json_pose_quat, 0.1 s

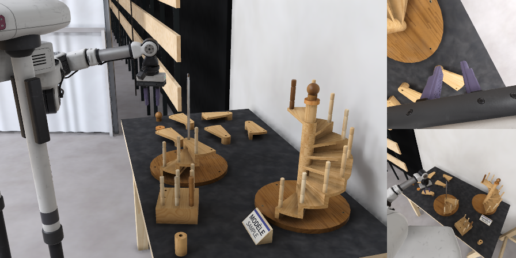R 742 9 237, 1 1 -100, -49 87 0, 34. Base. Camera -439 -1105 746, 74 57 -36, 61 -80 0
{"arm": {"position": [0.742, 0.009, 0.237], "rotation": [0.005, -0.253, 0.968, 0.002], "gripper": 0.034}, "base": [0.000, 0.000, 0.000]}

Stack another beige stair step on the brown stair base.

{"base": [0.033, 0.032, -0.052]}
